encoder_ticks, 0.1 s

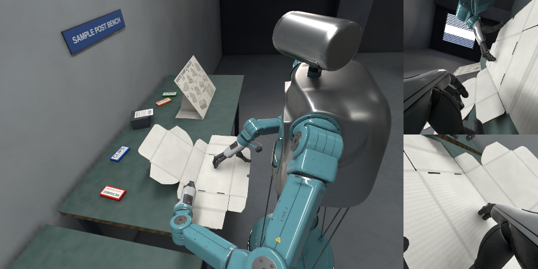R joints 6 17 -47 126 -5 -81 28, 333 -48 801, -2 -1 -100, 92 38 -2, 96, tips 15 -37 106, 21 130 107, 4 130 108. L joints 24 56 -36 93 132 -44 -120, 474 222 865, 52 -43 -74, 9 88 -46, 30, tips 16 -16 107, 16 -78 107, 6 -43 74. Torso joints 312. Base. Camera 171 713 1604, 29 -74 -61, -95 -29 -10
2120,2244,1518,3485,1989,1124,2368,96,15,-37,106,21,130,107,4,130,108,2321,2686,1633,3104,3551,1543,682,30,16,-16,107,16,-78,107,6,-43,74,312,0,0,2048

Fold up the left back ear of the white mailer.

2127,2237,1524,3462,2015,1098,2364,96,16,-36,107,21,130,107,3,110,117,2336,2657,1630,3066,3549,1521,667,30,16,-16,107,16,-78,107,6,-43,74,311,0,0,2048
